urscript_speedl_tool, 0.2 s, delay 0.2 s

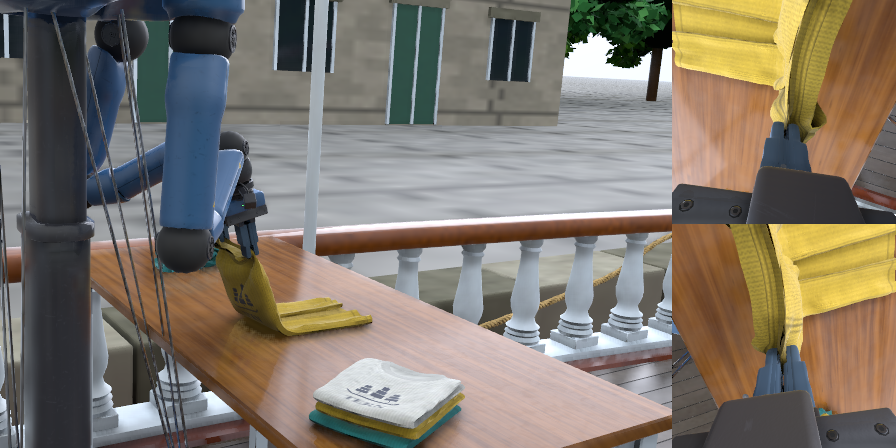R -161 410 1715, 21 97 13, 82 -25 52, 7. L -238 411 1846, 21 97 13, -82 24 -52, 2. Base. Camera 612, 1 20 98, 100 -6 0

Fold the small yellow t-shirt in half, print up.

speedl(in_tool([0.000, 0.127, 0.030, 0.04, 0.00, 0.00]), a=5) # right
rq_move(236) # right
speedl(in_tool([0.000, -0.127, 0.036, -0.03, 0.01, -0.01]), a=5) # left
rq_move(253) # left
set_base([0.000, 0.000, 0.00])
